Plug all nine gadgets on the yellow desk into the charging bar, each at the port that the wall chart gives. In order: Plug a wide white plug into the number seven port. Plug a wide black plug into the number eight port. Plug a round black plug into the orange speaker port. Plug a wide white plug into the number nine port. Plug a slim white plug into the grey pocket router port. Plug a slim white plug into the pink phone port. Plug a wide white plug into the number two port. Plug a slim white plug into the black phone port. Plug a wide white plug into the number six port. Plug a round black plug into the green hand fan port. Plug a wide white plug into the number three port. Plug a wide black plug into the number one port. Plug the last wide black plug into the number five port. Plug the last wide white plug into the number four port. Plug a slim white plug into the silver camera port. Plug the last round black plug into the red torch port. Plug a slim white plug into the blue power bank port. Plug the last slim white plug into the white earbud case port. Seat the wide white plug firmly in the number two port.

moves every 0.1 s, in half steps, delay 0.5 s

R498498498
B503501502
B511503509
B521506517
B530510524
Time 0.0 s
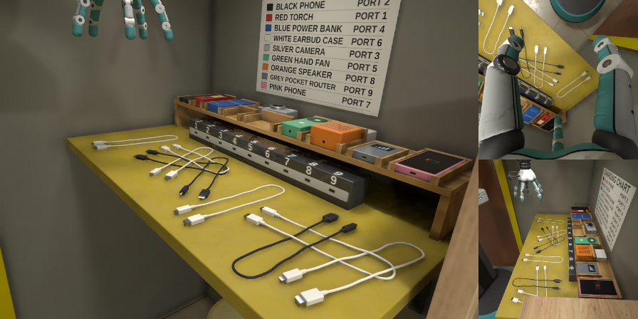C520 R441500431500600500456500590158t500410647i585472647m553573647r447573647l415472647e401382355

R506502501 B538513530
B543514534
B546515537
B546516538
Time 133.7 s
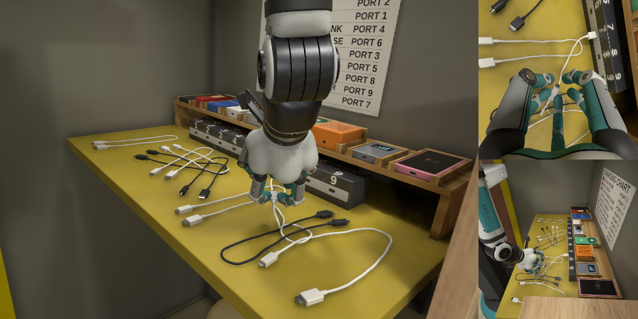C520 R521557378507580559591519463032t500476646i523492646m514520646r486518646l479494646e496407346

R523498507502538498500
R525502509502538498500l500505499
R525508509502538498500r499496499l500504499
R525514507500538496500
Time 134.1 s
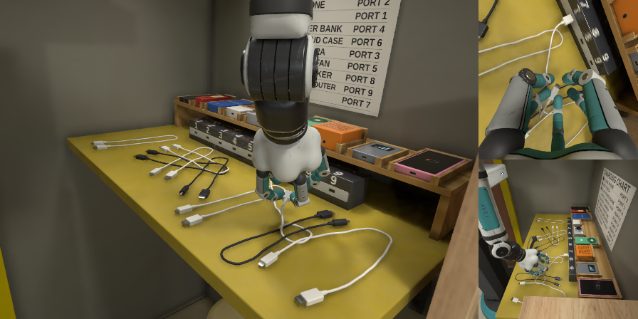C520 R527557379524579556577519439032t500476646i523492646m514520646r486518646l478494646e497407348

R525516507500538496500
R525516509502536498500r499497499l501503499
R523514509500534498500
R515512506500528498500
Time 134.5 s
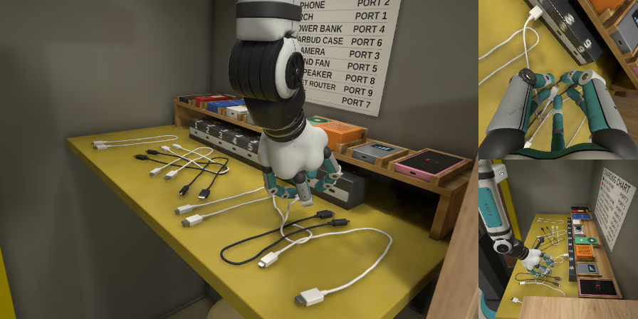C520 R533558381540578548557520420032t500476646i523492646m514520646r486518646l477494646e498408354

R510508503500518498500r500498500l501502500
R504502500500508498500
Rl502502500
Rr500498500
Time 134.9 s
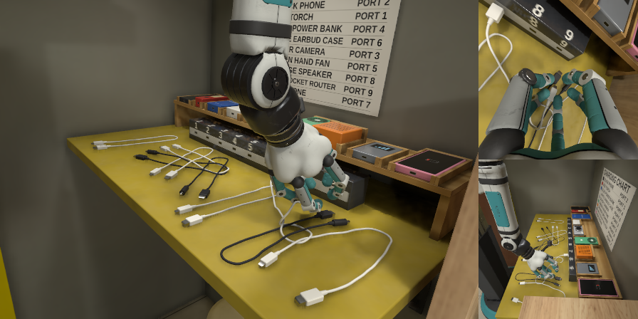C520 R540561382553577536533520408032t500476646i523492646m514520646r485518646l476494646e500412362

Rl502501499
hold
Rr501498499
Rr501499499l501501499
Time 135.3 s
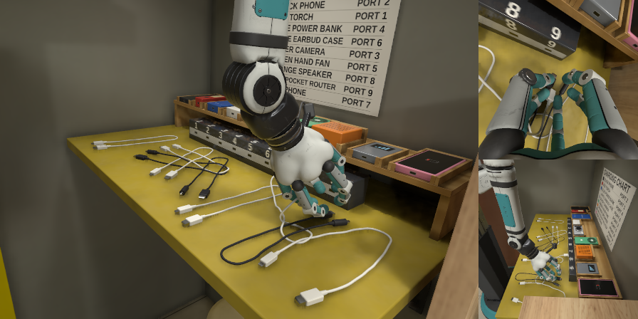C520 R542563383557577529522520405033t500476646i523492646m514520646r485519646l476494647e500413364

hold
hold
Rl500501500
hold
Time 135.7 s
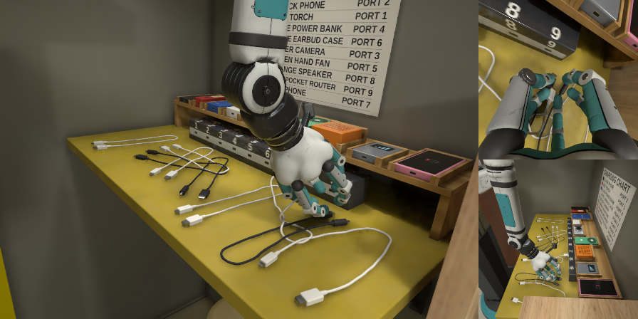C520 R542563383557577529522520405033t500476646i523492646m514520646r485519647l477493647e500413365

Rl499501500
Rr500499499
Rl499500500
Rr500501500
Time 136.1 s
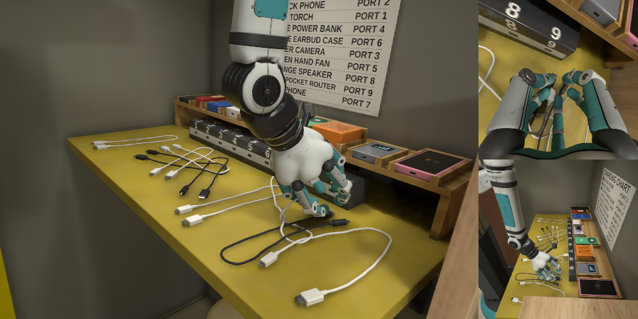C520 R542563383557577529522520405033t500476646i523492646m514520646r486519646l478493646e500413365

hold
R496498500500496500500l500499500
R492496499500488500500
R486492498500478500500
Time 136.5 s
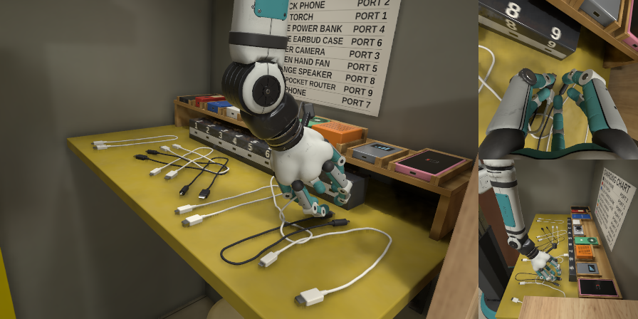C520 R542563383557577529522520405032t500476646i523492646m514520646r486518646l477494646e500413365

R482490498500470500500
R480490498500466500500
R480490498500464500500
R480490500500464500500
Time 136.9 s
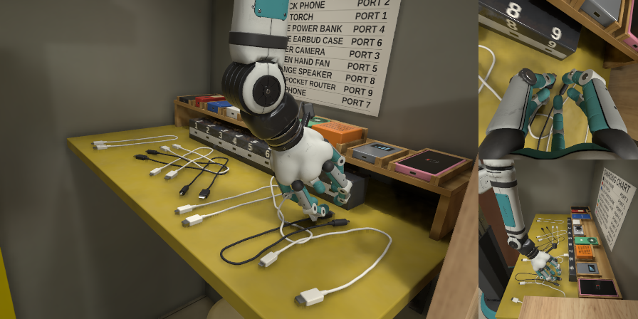C520 R542563383556577531524520405032t500476646i523492646m514520646r486519646l477493646e500413363

R478490498500464500500
R474494495500464500500
R473496493500464500500
R471498493500466502500
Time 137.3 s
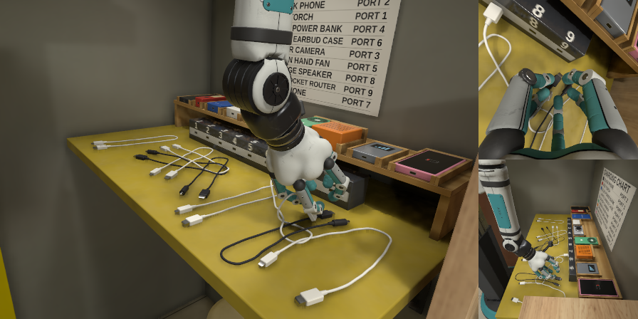C520 R538561383548577542545520413033t500476646i523492646m514520646r486519646l477493646e499412356

R471500493500466502500
R471500493500464500500
R470500495498464500500
R470498495498464502500
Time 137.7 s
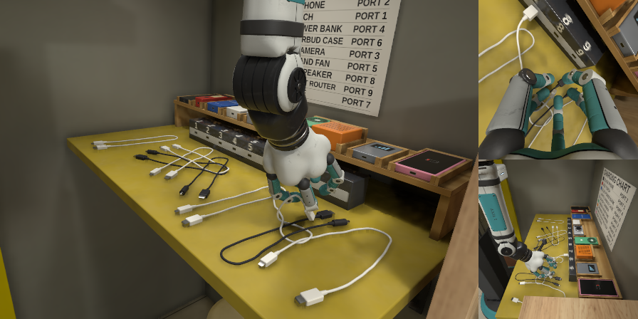C520 R533560383535577554568519429033t500476646i523492646m514520646r486519646l477493646e498411351

R471498493500464502500
R473500493500464500500
R471500493498464500500
R470498495498464500500
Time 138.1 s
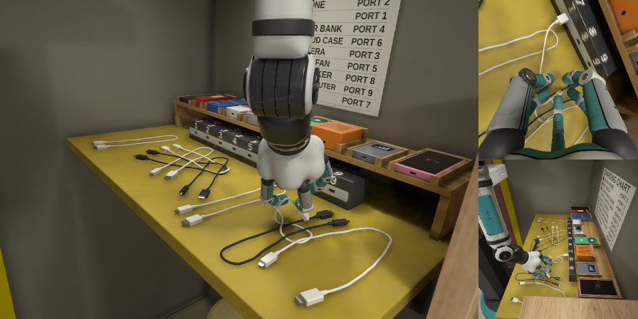C520 R527560381519577561584519449033t500476646i523492646m514520646r486519646l477492646e498411347

R470498495498466500500
R472500495498466500500
R474500495498468502500
R478500496500474502500
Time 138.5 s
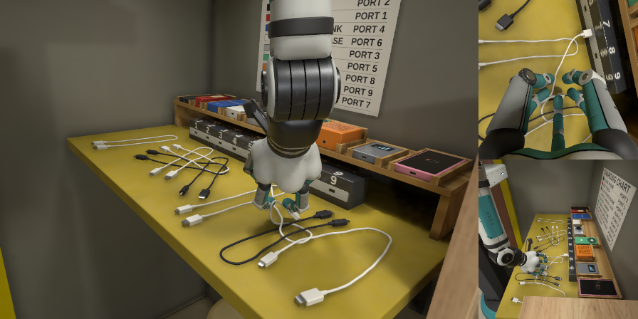C520 R520561380502578563595519474033t500476646i523492646m514520646r486519646l477492646e498412346

R486498498500482500500
R492498499
hold
hold
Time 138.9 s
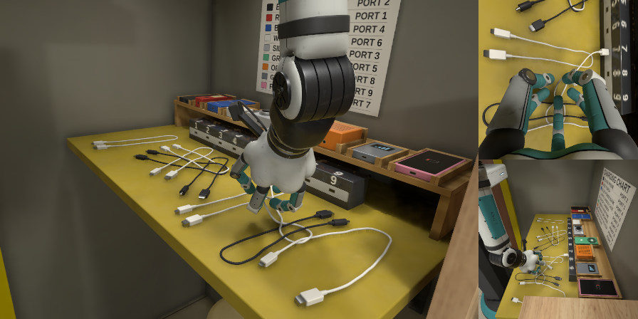C520 R514561379486579560598518499033t500476646i523492646m514520646r486519646l477492646e498413347

hold
hold
hold
hold
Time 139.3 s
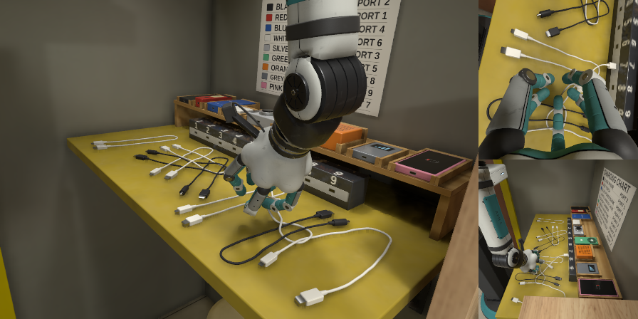C520 R511561378479579558598519510033t500476646i523492646m514520646r486519646l477492646e498413347

hold
R498496502500506500500
R497494506500514500500
R499492510502524500500
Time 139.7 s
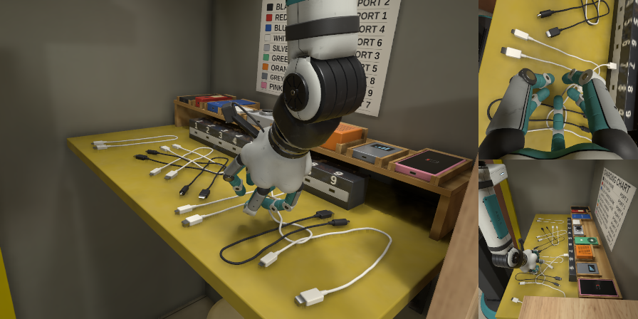C520 R511561378479579558598519510033t500476646i523492646m514520646r486519646l477492646e498413347

R499488512502532500500
R499486512502536500500
R499488512502536498500
R500488514502536498500
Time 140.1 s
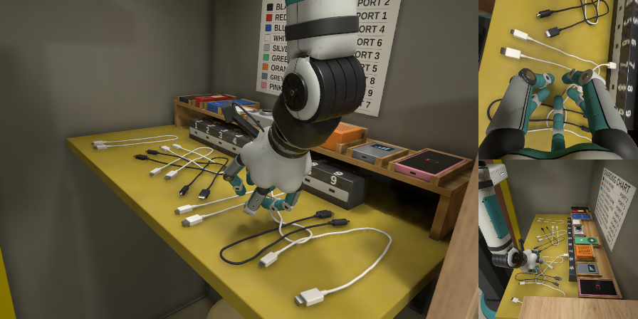C520 R511561378481579558598519507033t500476646i523492646m514520646r486519646l477492646e498412347

R500488514502536500500
R500488514502538500500
R500490514502538498500
R500494514502536498500
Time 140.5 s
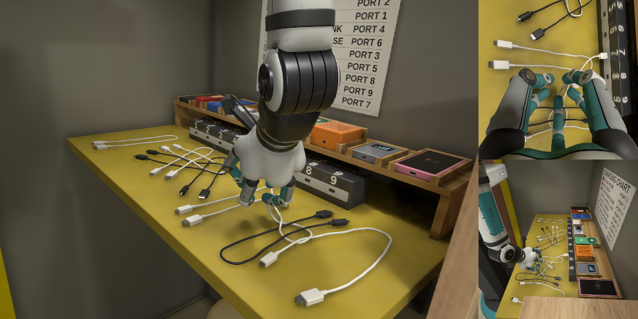C520 R512558381495578562597520483033t500476646i523492646m514520646r486519646l477492646e497409346

R501498512502536498500
R503500512500538498500
R503500512500538500500
R501500510500538500500
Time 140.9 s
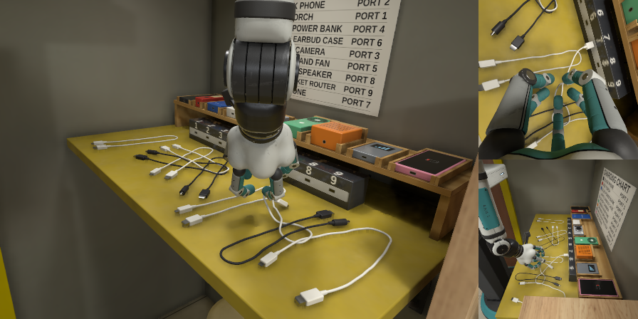C520 R513556384513577562588520457033t500476646i523492646m514520646r486519646l477492646e496406348

R501500510500538498500
R501500510500536498500
R503500510500536500500
R503500510500538500500
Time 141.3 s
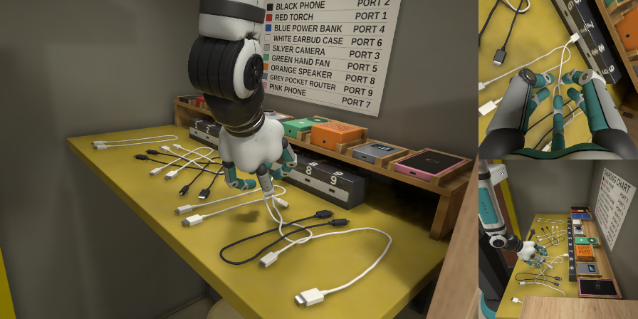C520 R514556387530577556572520434033t500476646i523492646m514520646r486519646l477492646e497406352

R503502512500538498500
R503502512500538500500
R501500510500534500500
R501498508498526498500
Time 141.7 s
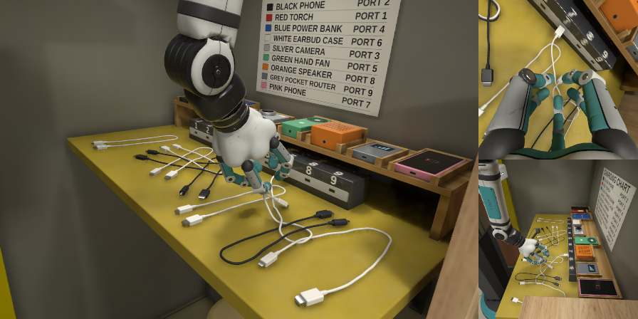C520 R516556389545577546551520416033t500476646i523492646m514520646r486519646l477492646e499407361

R500500504498518498500
R500498502500510500500
hold
hold
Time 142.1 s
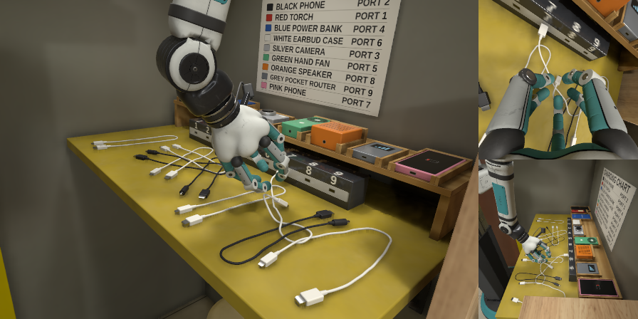C520 R517557391556577531525520405033t500476646i523492646m514520646r486519646l477492646e499409374

R498500498
R500500500t500498500i502499500m501502500r498502500l498499500
R508502501498498504500t500494500i505498500m503504500r496505500l495498500
R520506502497496508500t500492500i507498500m504506500r495506500l493498500
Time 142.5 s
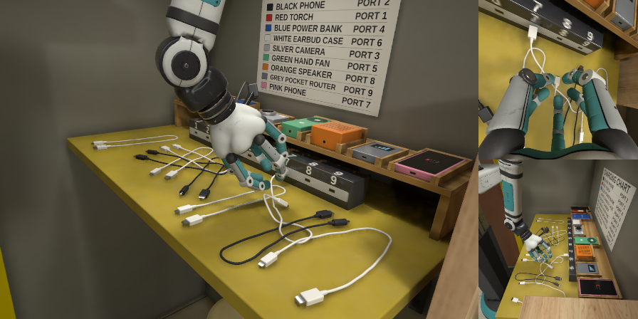C520 R518557392559577524514520403033t500476646i523492646m514520646r486519646l477492646e498409380

R534512506494492513500t500494500
R544516505492490517500
R540518505494492515500
R528520503495496509500
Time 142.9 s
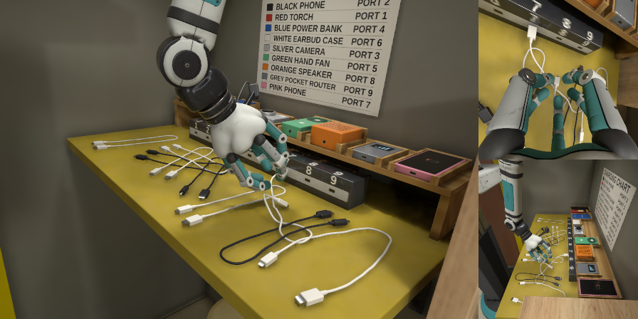C520 R518557392558578524515519403036t500474646i525492646m515521646r485521646l475492646e498408380

R514522502497498506500
R504522502
R500518500
R500512500t500501500i499500500m499499500r501500500l501500500
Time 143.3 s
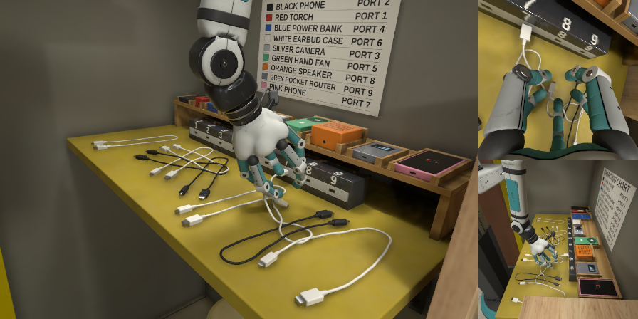C520 R527561394548584524519517403048t500468646i530490646m518526646r481525646l470490646e498407379

R496506498t500505500i495501500m497496500r503497500l504501500
R492504497t500506500i494502500m496495500r504496500l506502500
R491502495m497496500r505493500l504501500
R493502495t500505500i495502500m497495500r503496500l505502500
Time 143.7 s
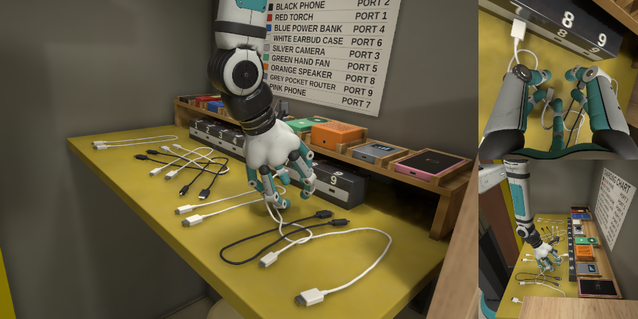C520 R529566394546586523519516403048t500468646i530490647m519526646r481526646l470490646e499411379

R494502497t500505500i495502500m497496500r502496500l504502500
R494502497t500505500i495502500m497496500r502496500l504502500
Rt500505500i495502500m497496500r502496500l504502500
Rt500504500i495501500m497496500r503496500l499500500
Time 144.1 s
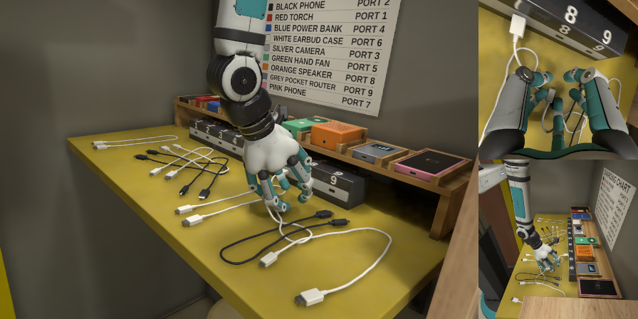C520 R528568394546586523519516403038t500473646i525492647m515522647r484522646l474492646e499412379

Rt500505500i495501500m497496500r503496500l499500500
Rt500505500i495501500m497495500r503495500
Rr503495500
Rt500503498i494502497m497495497r503494496l507503497
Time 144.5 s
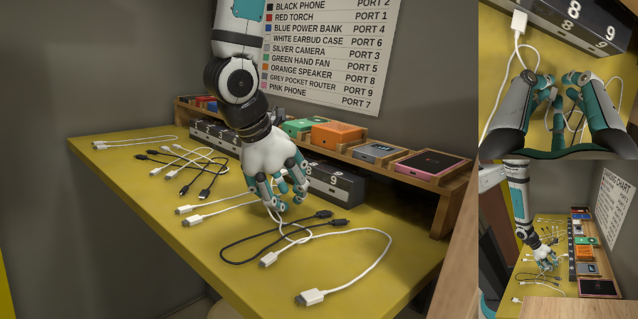C520 R527569393546586523519516403027t500479646i520494647m512517647r487518647l478492647e499413379

Rt500507496i488504493m493490493r507489493l514506494
Rt500511494i483506490m490486490r510484489l520508490
R496498498t500510495i485505491m491488491l517509491
hold
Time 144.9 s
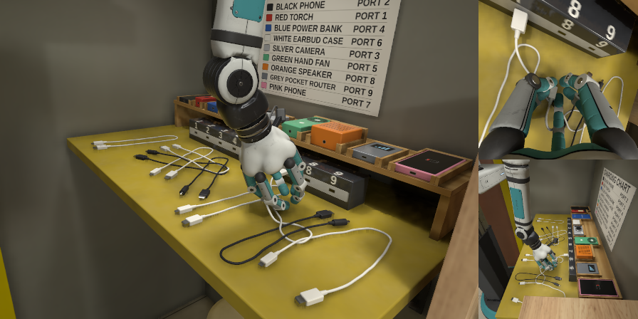C520 R527569393546586523519516403017t500485647i515495647m509513647r490515648l477491647e499413379

hold
Ri488504492
Ri489504493m493490493l511509493
Rt500506496r506486492l510509493
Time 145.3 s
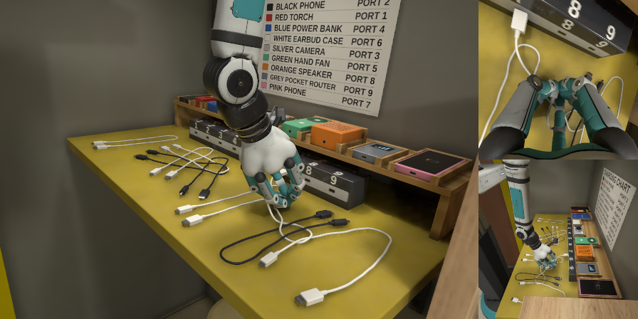C520 R527569393546586523519516403006t500490644i509497644m505508644r495513645l487490644e499413379

Rt500505497i490503494m494491494r505487493l510509494
Rl509509494
Rm495492494l509509495
Ri491503495r505488493l508508495
Rt500504498m495492495
R498498500500498500500i492503495m495493495r504489494l507508495
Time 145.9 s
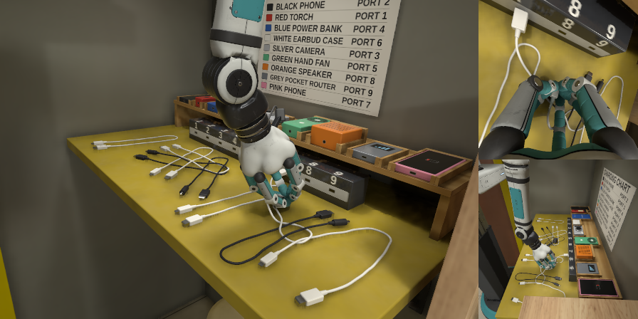C520 R527569393546586523519516403006t500490644i509497644m505508644r495513645l487490644e499413379

R496494500500494500500m496493496
R492490499500488498500t500504498i493502496m496494496r503490495l506508496
R486488498500478498500t500503498
R484486498500470500500t500503499i494502497m496495497l505507497
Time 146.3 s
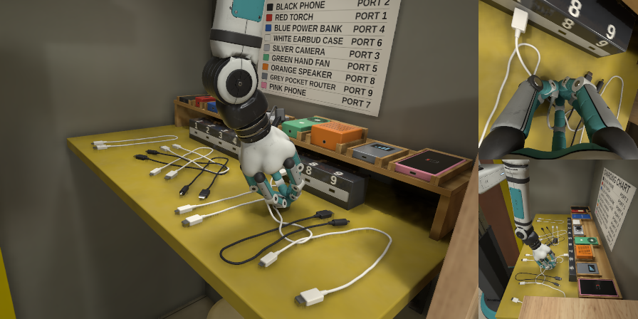C520 R527569393546586523519516403007t500490644i509497644m505508644r495513645l487490645e499413379

R484490498500464500500t500502499m497495497r502491496
R482496498500464500500i495502497l504507497
R482498498500464500500t500502499i496501498m498496498r501492497l503507498
R484496500500464502500t500501499i497501498m498497498r501493497l502506498
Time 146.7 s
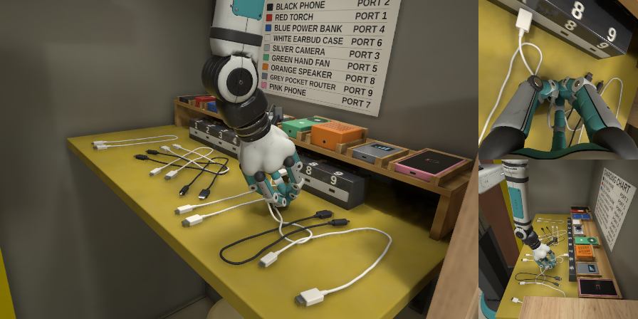C520 R525567393545586526526516405007t500490644i509497644m505508644r495513646l486490645e499412376

R486496500500464502500m499498499r500494498l502506499
R484496498502464500500t500500499i498501499l501505499
R484496498502464500500t500497502i504499502m503503502r497498501l501504502
R484498498500464500500t500497502r497497500l502505501
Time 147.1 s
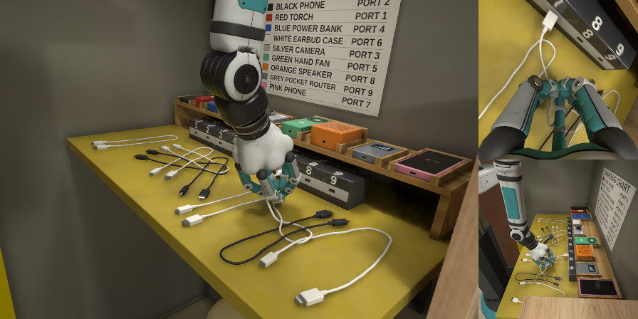C520 R522566393536586537550515415008t500489645i510497645m506508645r494514646l486490645e500410370

R484498496500464500500i503499501r497496500l503506501
R480498496500464500500l503507499
R479498494500464500500r497494498l503508498
R481498490500464500500r498493498l504509498
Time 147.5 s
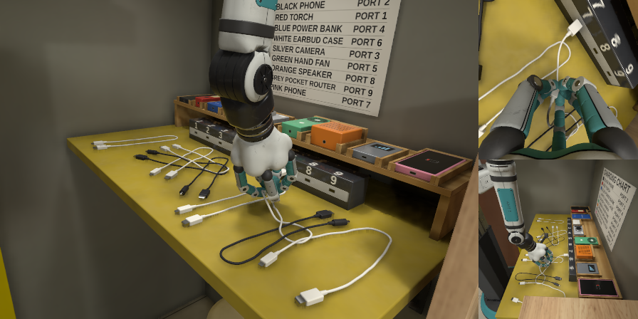C520 R518565394524586546572516432010t500488645i510496645m506509645r494514647l485491646e500410365

R479498488500464500500r498492497l504509497
R477500487500464500500r498491497
R479500488500464502500r498490496l505509496
R479500490500464502500r498489496l505509496
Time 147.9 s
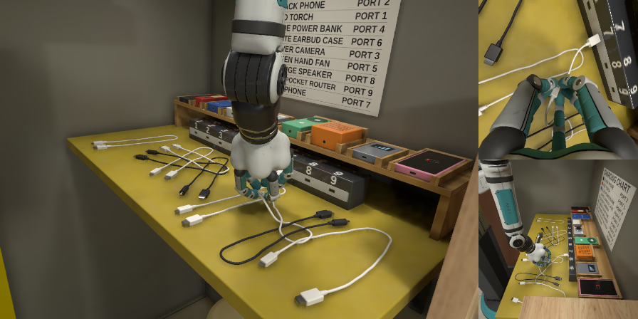C520 R514565393511586550588515454015t500486647i514495647m508511647r492516648l484492649e499410361

R479498490500464500500r499488495l505510495
R477498489500464500500r499487495
R477500487500464500500r499486495l505511495
R477500487500464500500r498485495
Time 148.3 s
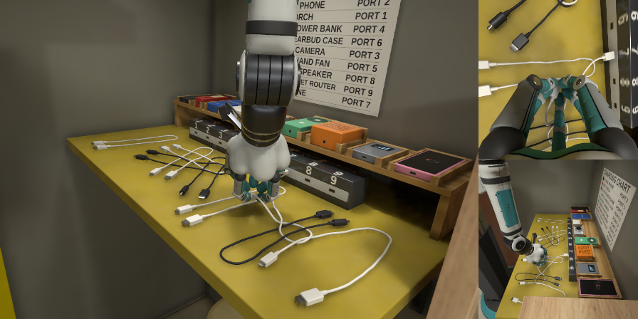C520 R510565391497586551597515480016t500485647i514495647m509511647r491517648l485493648e499411359

R480500484500464500500
R480500480498464500500r498484494l505512495
R481500474498464500500r498483494l506512495
R481502472500464500500r498483493l506513494
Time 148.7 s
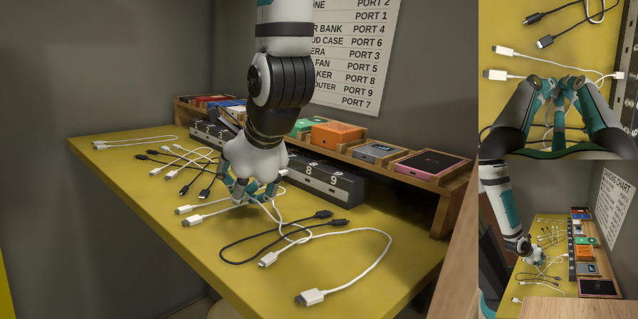C520 R505566388483586549598516507016t500485647i514495647m509511647r491516648l485493647e500411359

R481502470500464500500r499482493
R481502472500464500500l506514494
R481504472498464502500r498481492l507514494
R483506474498468502500r498481492l507515494
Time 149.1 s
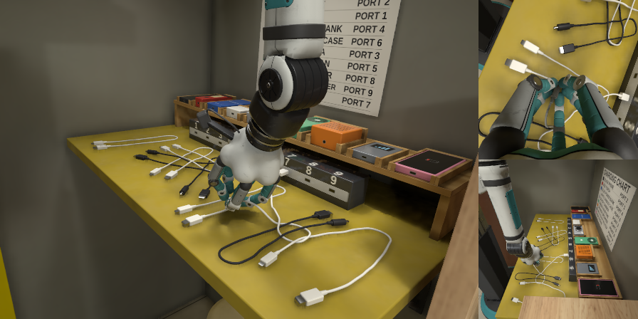C520 R501566384470586542593516534015t500485647i514495647m509511647r491516648l485493647e500412359

R486508480500476500500r498480491
R489512487500484500500l507516494
R493512491500492500500r498479491l508516494
R494510495r498479491l508517493
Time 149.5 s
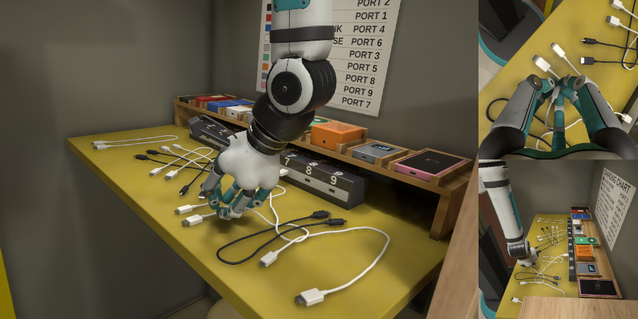C520 R497567377460586532580515558015t500485647i514495647m509511647r492515648l485493647e500414359

Rr498478490
Rl508518493
Rr497477490
hold
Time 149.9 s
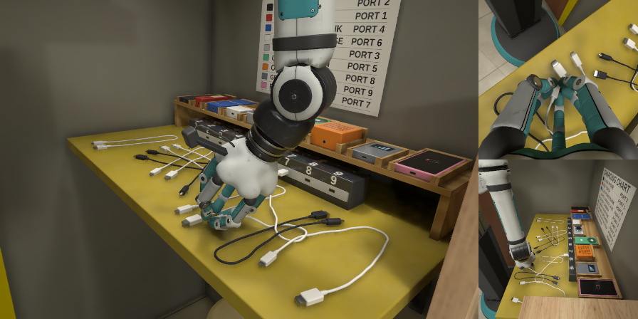C520 R494569373455586525569516570015t500485647i514495647m509511647r492515647l485493647e501416359

Rt500498500i502500500m501502500r496478490l507519492
Rt500495500i505498500m503505500r493481490l503518493
R498498500t500499500i502500500m501502500r495478490l506519492
R498494500t500497500i504499500m502503500r492481490l502519493
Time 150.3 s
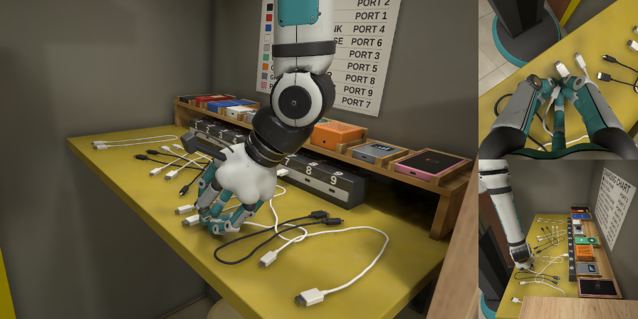C520 R494570372455585525569516571014t500485647i514495647m509511647r492515647l485493647e501417358

R498492500i502500500m501501500l503519493
R498492500t500495500i505498500m503504500r491484491l499518493
R498490500t500492500i507497500m505506500r490487492l497517493
Rt500490500i509497500m506508500r488491493l494515493
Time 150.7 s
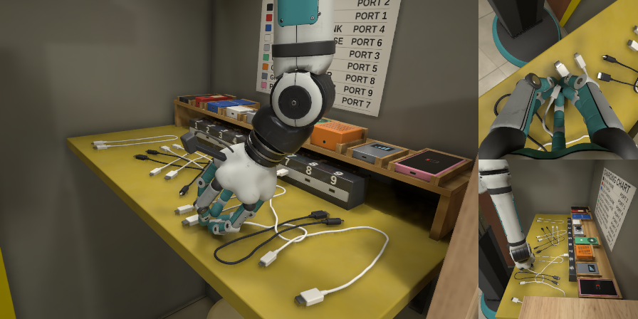C520 R494570372455585525569516571019t500482647i517495646m510514647r491515646l484493647e501417358

R496494500t500489500i511496500m507509500r487495494l492512494
R498484500t500491500i509497500m506508500r487497495l493510495
R502472500r489496496l495510496
R506462501500506500500m502503500r492496498l498509497
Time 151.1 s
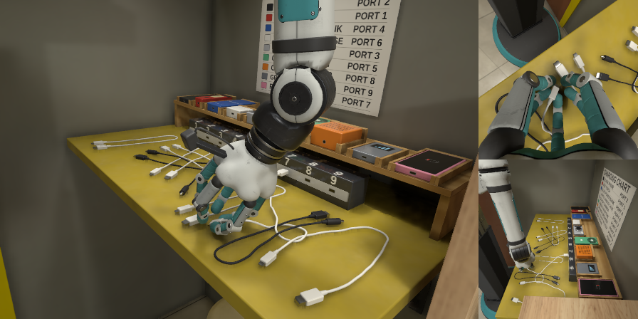C520 R494569372455586525569516571028t500478647i521493646m513517646r486516645l477494646e501415358

R506460501500514500500r495496499l501507498
R504474500r497496500l503505499
Rr499496501l505504500
R498498500r501496501l506503500
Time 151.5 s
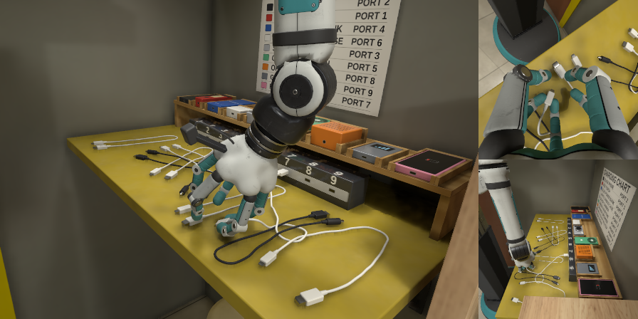C520 R494565372455586525569516571051t500466647i531490646m520526646r473521642l464498643e500412359

Rr502496501l506501500
Rr503496500l506500500
Rr504497500l505500501
Rr504498500l504499501
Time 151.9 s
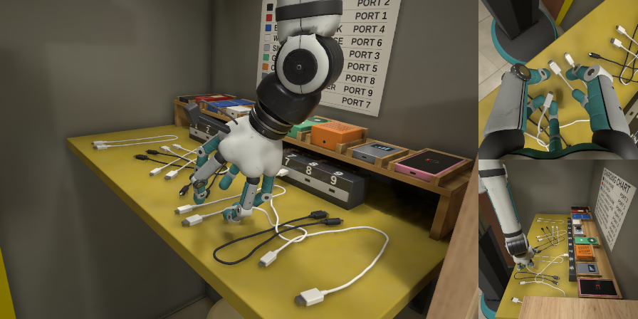C520 R496560373456586528573516566055t500466647i532489646m520528646r470523644l462499644e498407358

Rr503499500l503499501
Rr503500500l502498500
Rr502501501l501497500
Rr504504501l501494500
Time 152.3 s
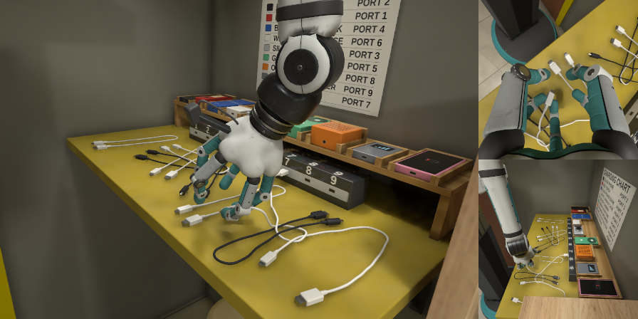C520 R496560373456586528573516566053t500466647i532489646m520528646r474522646l467497645e498407358

Rr503504500l499495500
Rr502504500l498496500
Rr500502500
hold
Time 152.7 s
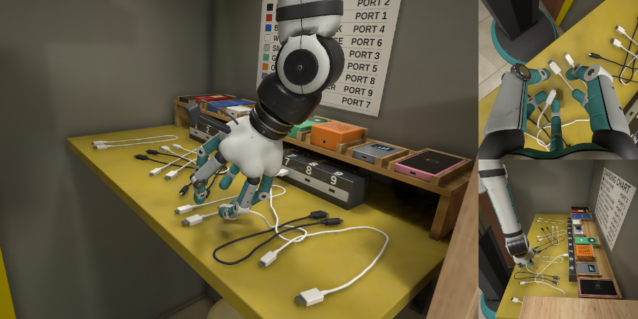C520 R496560373456586528573516566051t500466647i532489646m520528646r478523646l469495646e498407358

hold
hold
hold
hold
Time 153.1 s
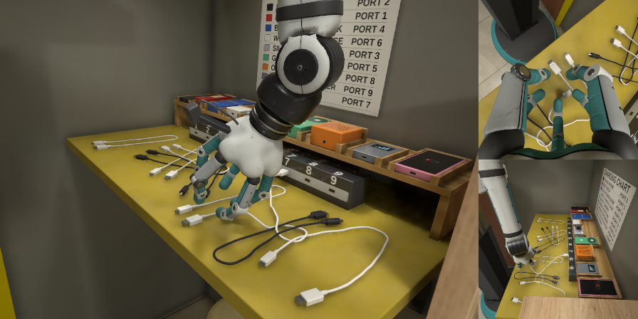C520 R496560373456586528573516566052t500466647i532489646m520528646r480527646l468490646e498407358

hold
hold
hold
hold
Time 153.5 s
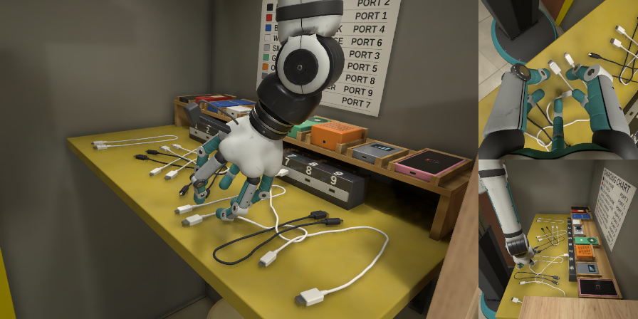C520 R496560373456586528573516566052t500466647i532489646m520528646r480527647l468489646e498407358

R498498500500502500500t500501500l499500500
R502496500500508500500t500502500i498501500m499498500r501498500l501501500
R508494501500514500500t500507498i492503497m495493497r505493497l508503497
R514490502500522500500t500503500i498501500m498498500r502498500l502501500
